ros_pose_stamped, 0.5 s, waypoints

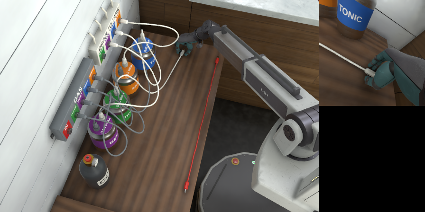R 703 -349 776, 1 16 -99, 99 10 3, 27, tips 15 26 122, 24 69 123, 7 69 123, -9 32 78, -19 32 70. Base. Camera 226 662 2155, 26 -42 -87, -85 -53 0
pose: {position: {x: 0.7035, y: -0.3494, z: 0.7762}, orientation: {x: -0.669, y: -0.739, z: -0.063, w: 0.048}}
gripper: {position: 0.0272}
thumb: {thumb_x: 0.0153, thumb_y: 0.0264, thumb_z: 0.1220}
index: {index_x: 0.0236, index_y: 0.0688, index_z: 0.1229}
middle: {middle_x: 0.0066, middle_y: 0.0685, middle_z: 0.1229}
ring: {ring_x: -0.0091, ring_y: 0.0315, ring_z: 0.0784}
little: {little_x: -0.0186, little_y: 0.0321, little_z: 0.0702}
base: {forward: 0.0000, left: 0.0000, turn_left: 0.000}

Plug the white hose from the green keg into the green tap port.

pose: {position: {x: 0.7033, y: -0.3495, z: 0.7753}, orientation: {x: -0.669, y: -0.739, z: -0.063, w: 0.047}}
gripper: {position: 0.0151}
thumb: {thumb_x: 0.0154, thumb_y: 0.0328, thumb_z: 0.1220}
index: {index_x: 0.0236, index_y: 0.0615, index_z: 0.1229}
middle: {middle_x: 0.0066, middle_y: 0.0614, middle_z: 0.1229}
ring: {ring_x: -0.0091, ring_y: 0.0313, ring_z: 0.0777}
little: {little_x: -0.0174, little_y: 0.0324, little_z: 0.0698}
base: {forward: 0.0001, left: 0.0001, turn_left: 0.000}
